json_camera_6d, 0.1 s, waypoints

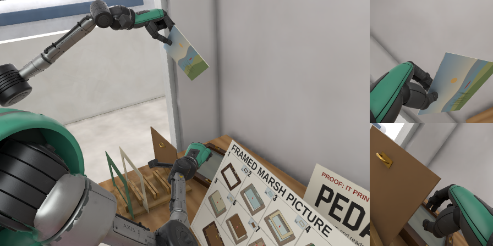R 50 135 1097, 27 44 86, 27 -89 37, 24, tips 15 27 124, 24 66 125, 7 66 125, -10 40 66, -22 39 60. L -43 -260 955, 54 55 63, -67 74 -6, 0, tips 15 -39 124, 23 -51 125, 6 -50 125, -10 -43 56, -22 -42 51. Base. Camera 714, -8 -88 -46
{"right": {"position": [0.050, 0.135, 1.097], "rotation": [-0.924, -0.137, 0.357, 0.273, -0.889, 0.367], "gripper": 0.024, "thumb": [0.015, 0.027, 0.124], "index": [0.024, 0.066, 0.125], "middle": [0.007, 0.066, 0.125], "ring": [-0.010, 0.040, 0.066], "little": [-0.022, 0.039, 0.060]}, "left": {"position": [-0.043, -0.260, 0.955], "rotation": [0.498, 0.389, -0.775, -0.675, 0.735, -0.064], "gripper": 0.000, "thumb": [0.015, -0.039, 0.124], "index": [0.023, -0.051, 0.125], "middle": [0.006, -0.050, 0.125], "ring": [-0.010, -0.043, 0.056], "little": [-0.022, -0.042, 0.051]}, "base": [0.000, 0.000, 0.000]}

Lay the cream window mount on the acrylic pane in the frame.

{"right": {"position": [0.017, 0.136, 1.020], "rotation": [-0.887, -0.343, 0.309, 0.454, -0.766, 0.455], "gripper": 0.025, "thumb": [0.015, 0.027, 0.124], "index": [0.024, 0.067, 0.125], "middle": [0.007, 0.066, 0.125], "ring": [-0.010, 0.040, 0.066], "little": [-0.021, 0.040, 0.059]}, "left": {"position": [-0.043, -0.260, 0.955], "rotation": [0.498, 0.389, -0.775, -0.674, 0.736, -0.064], "gripper": 0.000, "thumb": [0.014, -0.053, 0.119], "index": [0.022, -0.045, 0.123], "middle": [0.006, -0.042, 0.120], "ring": [-0.011, -0.042, 0.056], "little": [-0.021, -0.041, 0.052]}, "base": [0.000, 0.001, 0.001]}
